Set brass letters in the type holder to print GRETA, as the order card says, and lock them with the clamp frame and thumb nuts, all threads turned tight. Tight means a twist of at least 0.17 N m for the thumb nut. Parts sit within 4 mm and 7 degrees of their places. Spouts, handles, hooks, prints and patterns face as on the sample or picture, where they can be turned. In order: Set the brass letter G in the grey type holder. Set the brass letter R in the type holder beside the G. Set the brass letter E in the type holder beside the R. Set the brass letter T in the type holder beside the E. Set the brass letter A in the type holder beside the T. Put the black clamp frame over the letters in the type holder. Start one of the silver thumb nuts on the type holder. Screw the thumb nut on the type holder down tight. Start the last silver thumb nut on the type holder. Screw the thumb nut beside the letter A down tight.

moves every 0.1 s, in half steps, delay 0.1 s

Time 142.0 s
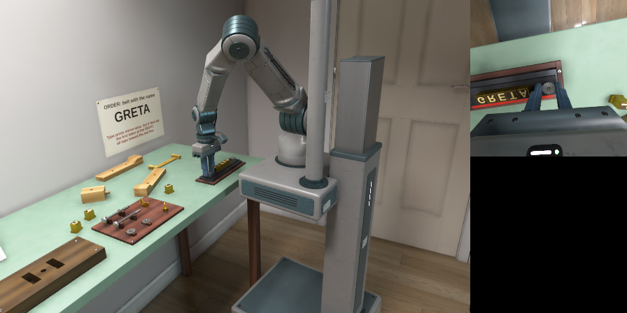C521 R467630548500600500441500419040e501507497

hold
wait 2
R500490500
R500474500
R502448500
R506426500
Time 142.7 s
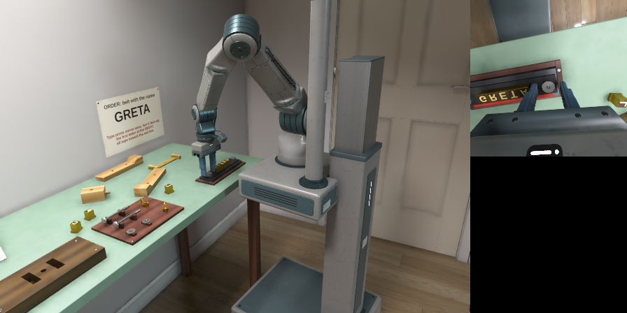C521 R467628548500600500441500419042e503506497

R514410499e573474478
R524408500e570496450
R532420498e562510441
R532438498e548516450
R528458500e533516461
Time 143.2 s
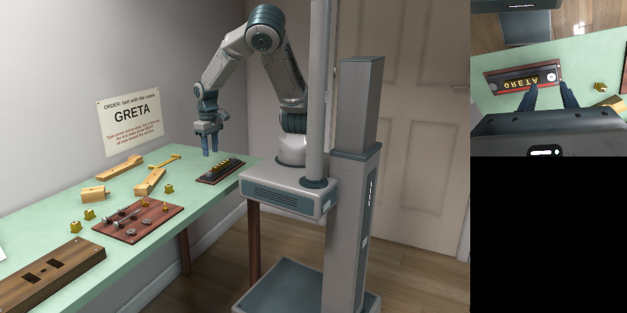C521 R471607547500600500441500419042e519502490

R520472498e520516470
R512484499
hold
R502498502
hold
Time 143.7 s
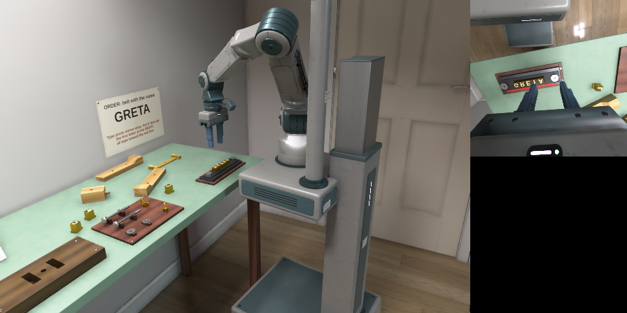C521 R476600547500600500441500419042e525504484

hold
hold
hold
hold
hold
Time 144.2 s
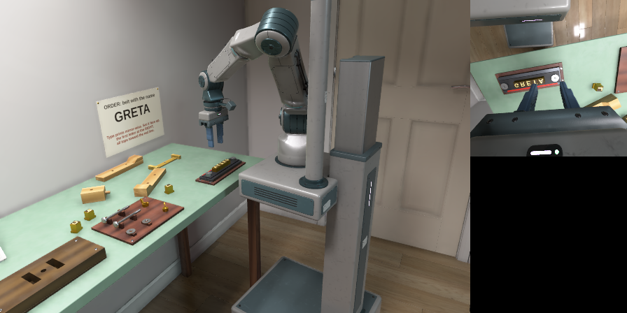C521 R476600547500600500441500419042e525504484

hold
hold
hold
hold
hold
